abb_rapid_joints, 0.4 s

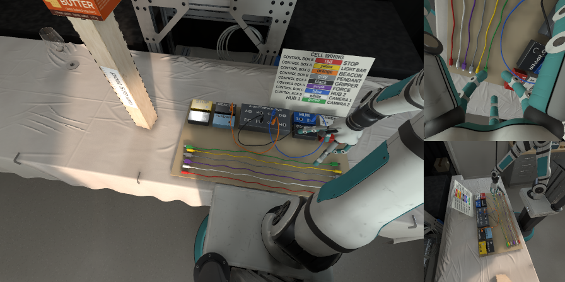R joints 30 16 126 2 39 1, 422 -199 192, 0 3 -100, 84 -54 -2, 135, tips 0 -118 127, 112 -36 129, 13 18 147, -51 69 147, -21 -7 147. Torso joints 662. Base. Camera 5 197 870, 46 8 -88, 17 -99 0
MoveAbsJ [29.8,16.3,125.5,2.4,39.3,1.2], vmax, fine, tool0;
g_MoveTo 134.6;
Set_thumb [0.0,-118.3,127.0];
Set_index [111.8,-36.0,129.4];
Set_middle [13.1,17.6,146.7];
Set_ring [-50.6,69.2,146.5];
Set_little [-20.6,-7.4,146.8];
Set_torso [662.5];
Set_base [0.0,0.0,0.0];

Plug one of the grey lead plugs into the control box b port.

MoveAbsJ [43.8,23.0,123.2,2.5,34.9,2.8], vmax, fine, tool0;
g_MoveTo 134.3;
Set_thumb [0.0,-118.3,126.6];
Set_index [111.7,-36.0,129.5];
Set_middle [13.1,17.8,146.7];
Set_ring [-50.1,69.8,146.3];
Set_little [-20.3,-8.0,147.1];
Set_base [0.0,-0.1,0.0];
